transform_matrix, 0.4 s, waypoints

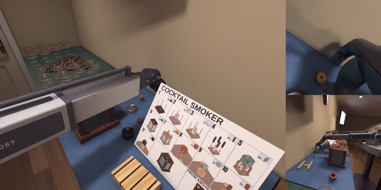R 876 -97 925, 1 0 -100, 94 -34 1, 44, tips 15 18 122, 24 77 123, 6 77 123, -9 31 78, -18 32 70. Base. Camera 251 -439 1457, 65 52 -56, 61 -79 -2
matrix: 0.341 0.940 0.007 0.876 0.940 -0.341 0.002 -0.097 0.005 0.006 -1.000 0.925; gripper: 0.044; thumb: 0.015 0.018 0.122; index: 0.024 0.077 0.123; middle: 0.006 0.077 0.123; ring: -0.009 0.031 0.078; little: -0.018 0.032 0.070
base: 0.000 0.000 0.000

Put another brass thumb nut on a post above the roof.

matrix: 0.341 0.940 0.007 0.872 0.940 -0.341 0.003 -0.097 0.005 0.005 -1.000 0.876; little: -0.018 0.032 0.071
